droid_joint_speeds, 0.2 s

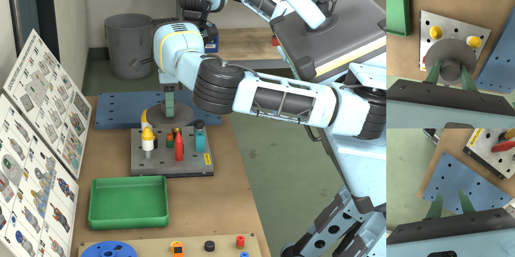R joints 143 63 -100 126 -71 94 108, 389 -277 137, 0 0 -100, 72 69 0, 38. L joints 129 6 -90 83 -76 92 -102, 477 -41 122, -1 -1 -100, 0 -100 1, 44. Torso joints 419. Base. Camera 541 1476 855, -7 -88 -46, -100 9 0

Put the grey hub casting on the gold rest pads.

[0.00, 0.00, 0.00, 0.00, 0.00, 0.00, 0.00, 0.65, -0.04, 0.01, -0.02, 0.04, -0.03, -0.04, 0.02, 0.70, 0.000, 0.000, 0.000, 0.00]
